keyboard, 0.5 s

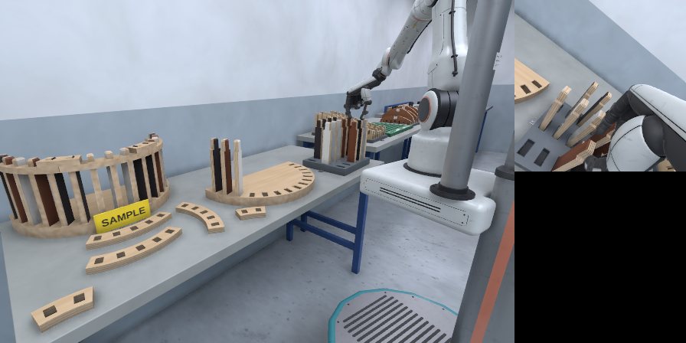R 490 163 1348, 0 100 1, -70 -1 71, 24, tips 21 35 176, 22 98 178, 9 61 105, -14 57 93, -30 55 85. Base. Camera 402, -1 31 95, 100 2 0

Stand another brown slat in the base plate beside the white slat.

> f38 w1 x18 thumb 0 13 0 index 1 -10 1 middle 0 1 0 ring 0 0 1 little 1 0 0
